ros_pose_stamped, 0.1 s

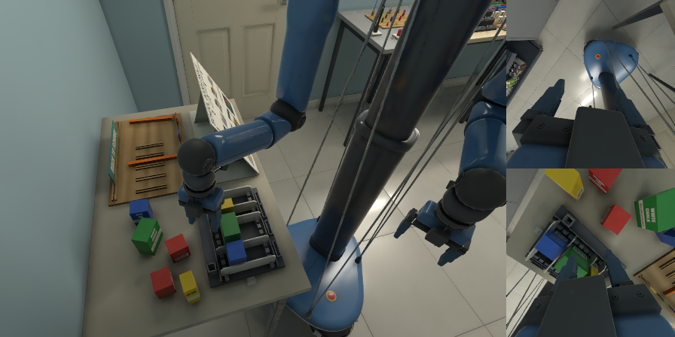R 437 -219 132, 7 4 -100, 36 -93 -1, 55. L 150 223 153, 0 0 -100, 0 -100 0, 94. Base. Camera 645 98 762, -51 -41 -76, -65 76 3
right_pose: {position: {x: 0.4375, y: -0.2193, z: 0.1320}, orientation: {x: -0.982, y: -0.184, z: -0.039, w: 0.011}}
right_gripper: {position: 0.0546}
left_pose: {position: {x: 0.1495, y: 0.2232, z: 0.1531}, orientation: {x: -1.000, y: 0.001, z: 0.000, w: 0.000}}
left_gripper: {position: 0.0940}
base: {forward: 0.0000, left: 0.0000, turn_left: 0.000}

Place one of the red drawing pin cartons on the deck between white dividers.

right_pose: {position: {x: 0.4788, y: -0.2459, z: 0.1217}, orientation: {x: -1.000, y: -0.020, z: -0.022, w: 0.001}}
left_pose: {position: {x: 0.1504, y: 0.2230, z: 0.1531}, orientation: {x: -1.000, y: 0.001, z: 0.000, w: 0.000}}
base: {forward: 0.0001, left: -0.0001, turn_left: 0.000}
